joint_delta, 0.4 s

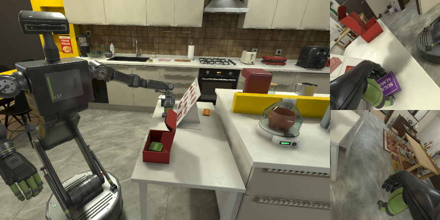R joints 13 73 -20 130 52 -65 37, 401 -295 887, 0 0 -100, 98 19 0, 33, tips 15 23 124, 21 71 125, 4 71 125, -12 72 121, -27 74 109. L joints -11 64 23 43 100 -90 -108, 241 649 755, -1 -1 -100, -61 79 0, 55, tips 15 -11 124, 21 -79 126, 4 -83 125, -13 -81 122, -27 -88 109. Torso joints 394. Base. Camera 1013 -350 1394, -56 71 -43, 78 63 2

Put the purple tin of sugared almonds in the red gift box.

R500500500500500499500501t500500500i500499500l499500500 L502500498499499500500498t500498500i500500500m500505500r500501499l500498499 B500500500
